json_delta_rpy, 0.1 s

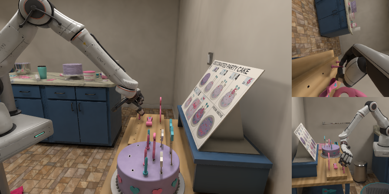R 497 511 938, 38 49 -79, -72 69 8, 0, tips 24 53 154, 26 79 157, 9 62 101, -14 57 90, -31 56 81. Camera 827 -350 1306, -32 91 -28, 94 33 2

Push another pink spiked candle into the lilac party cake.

{"arm": {"position": {"x": -0.3, "y": -0.3, "z": 5.7}, "ring": {"ring_x": -0.9, "ring_y": -0.1, "ring_z": -1.1}}}
